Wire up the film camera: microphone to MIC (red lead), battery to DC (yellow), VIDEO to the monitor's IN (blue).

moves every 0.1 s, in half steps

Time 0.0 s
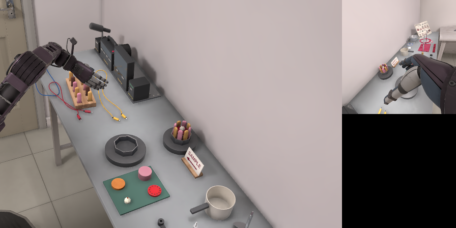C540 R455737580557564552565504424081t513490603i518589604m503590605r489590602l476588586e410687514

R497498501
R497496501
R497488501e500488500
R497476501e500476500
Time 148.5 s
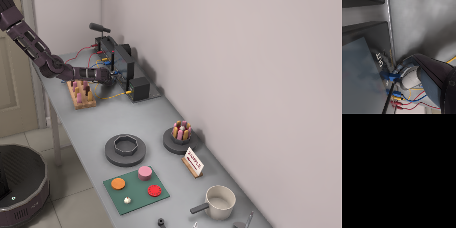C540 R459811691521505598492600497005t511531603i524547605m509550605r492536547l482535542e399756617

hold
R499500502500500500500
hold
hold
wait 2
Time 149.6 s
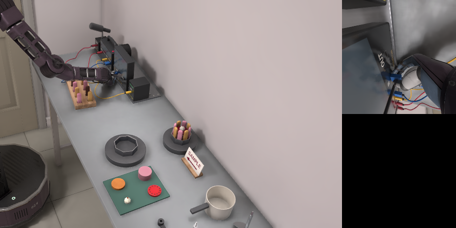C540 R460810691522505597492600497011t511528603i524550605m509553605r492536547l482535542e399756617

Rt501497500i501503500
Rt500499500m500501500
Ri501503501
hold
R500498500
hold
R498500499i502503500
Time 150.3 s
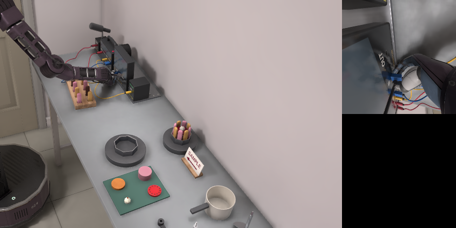C540 R460810691522505597493600497015t511526603i524552605m509554605r492536547l482535542e399755617

R493500487t501488501i501517500m500511500r500498502l501498502
R483498464t501480501i499527499m499519500r500498505l500499504
R471480447t501481501i498522499r500499504l500499504
R462446444i496509500m497511500r500500503
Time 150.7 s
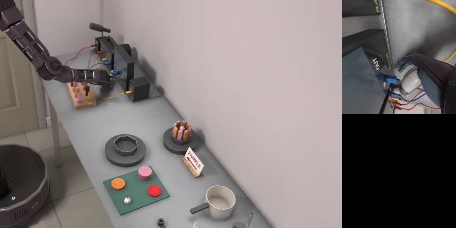C540 R457809685523505597493600496049t512510604i524574605m508570605r492534551l482533546e397754609

R458420455i497499500r500500502l500500503
R460414472i497497501
R471434487m499500500r500500502
R484464496l500500501
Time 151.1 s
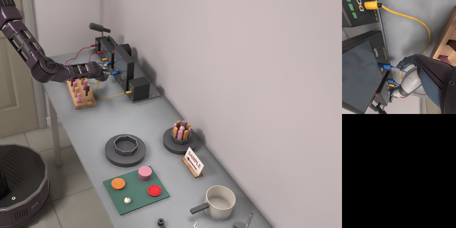C540 R450794678523505597493600496056t512505604i520574605m506574605r492534553l482533548e398743592

R495490502r500500502
Rl501500501
Rr500500502
hold
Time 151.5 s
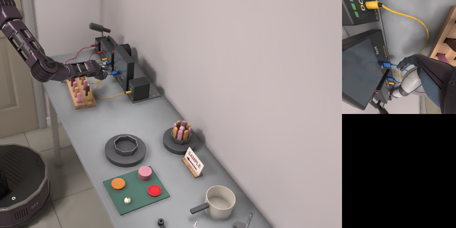C540 R450793678523505597493600497056t512505604i520574605m506574605r492534555l482533549e398742591

hold
hold
R499498502
hold
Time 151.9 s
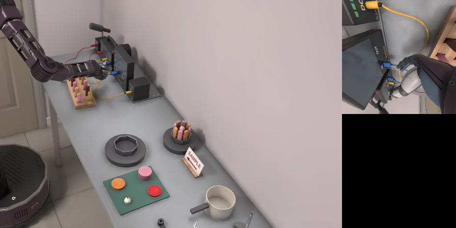C540 R450793678523505597493600497056t512505604i520574605m506574605r492534556l482533550e398742591

hold
hold
hold
hold
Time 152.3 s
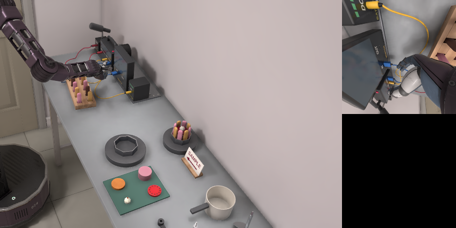C540 R450793678523505597493600497056t512505604i520574605m506574605r492534556l482533550e398742591

done
